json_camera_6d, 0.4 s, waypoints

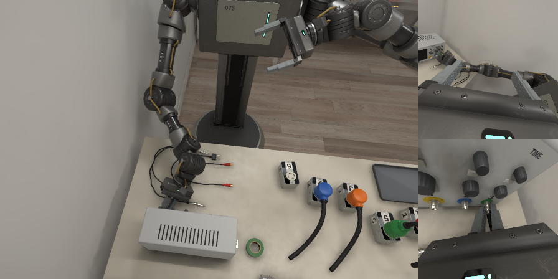R -166 264 915, -50 85 16, -81 -39 -45, 13. L 160 -257 710, -95 29 15, -26 -95 17, 110. Base. Camera 963, 1 -53 -85
{"right": {"position": [-0.166, 0.264, 0.915], "rotation": [0.319, 0.357, -0.878, -0.805, -0.387, -0.449], "gripper": 0.013}, "left": {"position": [0.160, -0.257, 0.710], "rotation": [-0.190, -0.126, -0.974, -0.263, -0.949, 0.174], "gripper": 0.110}, "base": [0.000, 0.000, 0.000]}

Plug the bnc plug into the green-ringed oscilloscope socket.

{"right": {"position": [-0.166, 0.267, 0.914], "rotation": [0.116, 0.276, -0.954, -0.950, -0.249, -0.187], "gripper": 0.000}, "left": {"position": [0.161, -0.256, 0.709], "rotation": [-0.190, -0.126, -0.974, -0.263, -0.949, 0.174], "gripper": 0.110}, "base": [0.000, 0.000, 0.000]}
